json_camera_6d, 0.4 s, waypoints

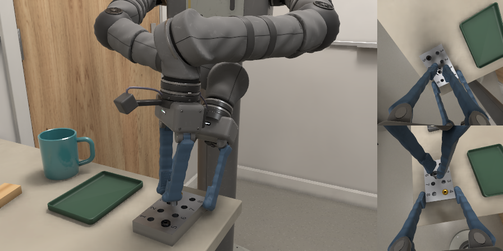R -2 131 671, -32 90 -28, -87 -17 47, 77. L -33 111 610, -11 96 27, -39 -29 87, 13. Camera 364, 0 -95 -32
{"right": {"position": [-0.002, 0.131, 0.671], "rotation": [-0.378, -0.394, -0.838, -0.867, -0.166, 0.469], "gripper": 0.077}, "left": {"position": [-0.033, 0.111, 0.610], "rotation": [-0.913, 0.010, -0.407, -0.392, -0.294, 0.872], "gripper": 0.013}}

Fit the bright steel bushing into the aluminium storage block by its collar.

{"right": {"position": [-0.002, 0.131, 0.671], "rotation": [-0.379, -0.394, -0.837, -0.866, -0.167, 0.471], "gripper": 0.069}, "left": {"position": [-0.015, 0.114, 0.617], "rotation": [-0.914, 0.012, -0.406, -0.390, -0.300, 0.871], "gripper": 0.009}}
